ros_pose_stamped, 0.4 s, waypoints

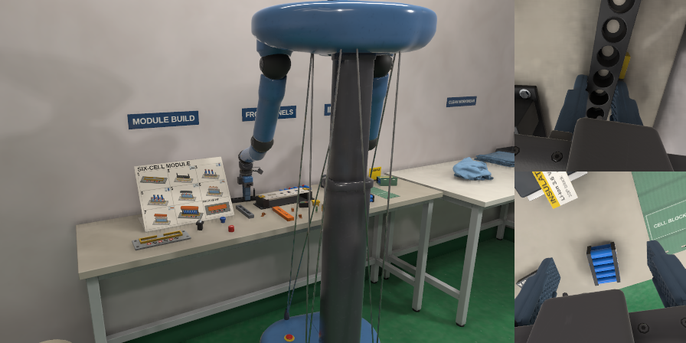R 496 -390 200, 0 0 -100, 0 -100 0, 94. L 547 230 22, 0 0 -100, 100 7 0, 28. Base. Camera -1272 644 645, 94 -25 -25, -26 -97 -1
right_pose: {position: {x: 0.4957, y: -0.3905, z: 0.2002}, orientation: {x: -1.000, y: 0.000, z: 0.000, w: 0.000}}
right_gripper: {position: 0.0940}
left_pose: {position: {x: 0.5467, y: 0.2299, z: 0.0221}, orientation: {x: 0.683, y: 0.730, z: 0.001, w: 0.001}}
left_gripper: {position: 0.0276}
base: {forward: 0.0000, left: 0.0000, turn_left: 0.000}

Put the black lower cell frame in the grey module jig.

right_pose: {position: {x: 0.4910, y: -0.3844, z: 0.1958}, orientation: {x: -1.000, y: -0.006, z: 0.016, w: 0.006}}
left_pose: {position: {x: 0.5471, y: 0.2298, z: 0.0267}, orientation: {x: 0.686, y: 0.728, z: -0.002, w: 0.000}}
left_gripper: {position: 0.0217}
base: {forward: 0.0001, left: 0.0000, turn_left: 0.000}
